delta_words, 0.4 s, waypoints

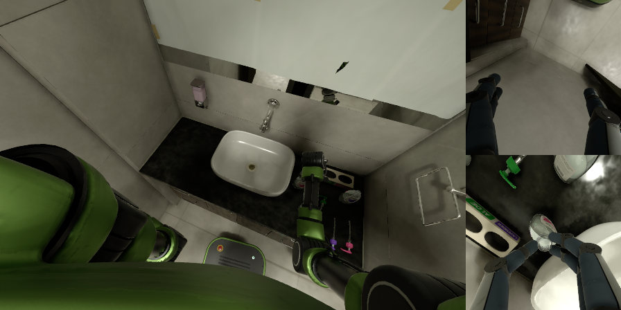R 385 819 373, 0 100 0, -89 0 -46, 15, tips 0 -16 145, 12 16 146, -12 15 146. L -551 833 172, -17 98 11, -5 10 -99, 126, tips 0 75 145, 12 -74 147, -12 -74 146. Base. Camera 955, 0 85 52, 100 0 0

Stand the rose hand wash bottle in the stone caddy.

R right 28 up 45 away 5 tipaway 0 close 14t500505498i500494498m500497499 L left 1 tipaway 0i500500500m500499500 B500500500
